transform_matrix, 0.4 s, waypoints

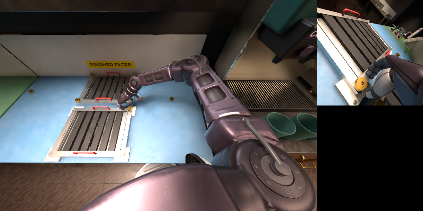R 508 35 45, 0 0 -100, 10 100 0, 27, tips 9 17 105, 20 57 105, 5 57 105, -8 34 55, -18 33 50. Base. Head -20 56. Camera 120 -26 573, 52 -19 -83, -34 -94 0
matrix: -0.995 0.096 0.004 0.508 0.096 0.995 0.001 0.035 -0.004 0.001 -1.000 0.045; gripper: 0.027; thumb: 0.009 0.017 0.105; index: 0.020 0.057 0.105; middle: 0.005 0.057 0.105; ring: -0.008 0.034 0.055; little: -0.018 0.033 0.050
base: 0.000 0.000 0.000
head: -0.349 0.976

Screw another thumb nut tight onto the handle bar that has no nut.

matrix: -0.995 0.096 0.002 0.480 0.096 0.995 0.003 0.011 -0.002 0.004 -1.000 0.046; gripper: 0.023; thumb: 0.015 0.022 0.105; index: 0.019 0.057 0.105; middle: 0.005 0.058 0.105; ring: -0.008 0.034 0.056
base: 0.000 0.000 0.001
head: -0.347 0.975
